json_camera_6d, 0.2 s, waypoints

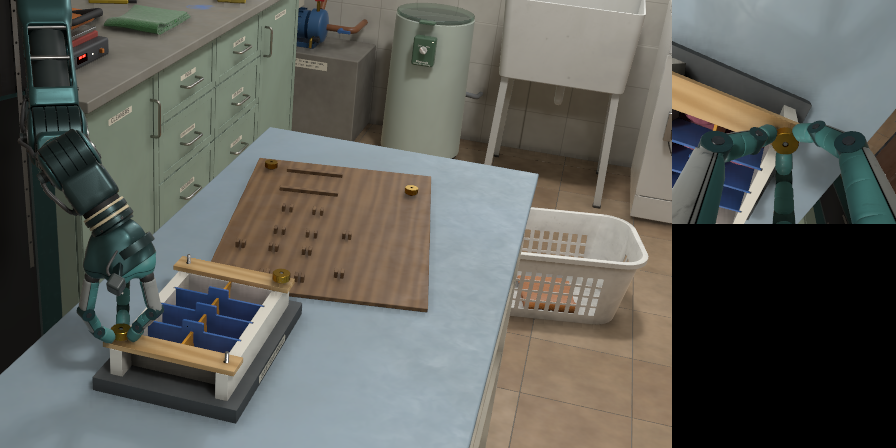R -291 142 1291, -7 90 43, -93 -22 30, 20, tips 0 -17 151, 17 10 152, -16 9 151. Base. Camera 800, 8 -90 -44
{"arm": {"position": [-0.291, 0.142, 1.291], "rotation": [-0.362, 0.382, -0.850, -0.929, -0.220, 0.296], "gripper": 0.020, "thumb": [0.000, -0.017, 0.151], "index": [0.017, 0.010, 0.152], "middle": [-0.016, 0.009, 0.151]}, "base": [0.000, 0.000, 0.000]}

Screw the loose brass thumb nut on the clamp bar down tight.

{"arm": {"position": [-0.292, 0.141, 1.292], "rotation": [-0.618, 0.301, -0.727, -0.783, -0.322, 0.532], "gripper": 0.004, "thumb": [0.000, 0.003, 0.140], "index": [-0.009, -0.005, 0.135], "middle": [0.009, -0.006, 0.135]}, "base": [0.000, 0.000, 0.000]}
